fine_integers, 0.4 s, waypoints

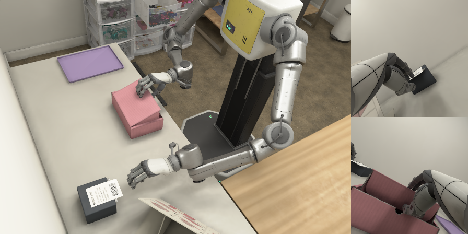R 572 -20 102, 72 8 -69, 70 -7 71, 42, tips 14 23 133, 25 80 136, 7 82 135, -11 82 131. L 799 341 85, 71 -6 -71, -70 5 -71, 15, tips 16 -35 134, 25 -66 136, 7 -66 136, -11 -66 131. Base. Camera 1047 842 1095, -41 -52 -75, -86 50 11
57227,-2044,10216,18132,17482,8513,4179,1413,2303,13312,2481,8037,13566,669,8166,13503,-1112,8229,13134,79914,34062,8542,-16992,18360,-7653,1520,1597,-3503,13439,2500,-6647,13578,689,-6639,13562,-1143,-6614,13100,0,0,0

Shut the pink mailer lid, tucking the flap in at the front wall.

57108,-1930,10152,18748,17807,8014,4062,1212,2308,13335,2481,7990,13566,670,8119,13504,-1112,8167,13117,81299,33827,8311,-17018,18353,-7668,2190,1497,-3103,13439,2500,-6997,13578,689,-6988,13562,-1143,-7076,13101,3,0,-4
